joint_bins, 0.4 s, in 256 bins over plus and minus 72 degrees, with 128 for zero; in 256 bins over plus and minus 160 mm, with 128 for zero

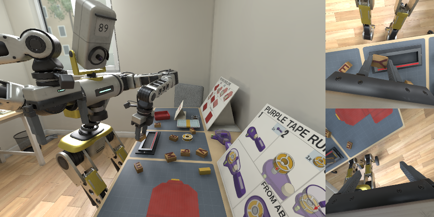R joints 13 116 17 128 -51 96 -139, 263 -310 261, 0 0 -100, 0 -100 0, 110. L joints 95 15 -95 109 -72 85 -93, 292 -3 85, -25 2 -97, 9 100 -1, 41. Torso joints 337. Base. Camera 658 -536 437, -39 86 -33, 91 40 -4

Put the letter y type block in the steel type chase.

128 128 128 128 128 128 128 255 128 147 127 153 117 145 57 70 128 128 128 128
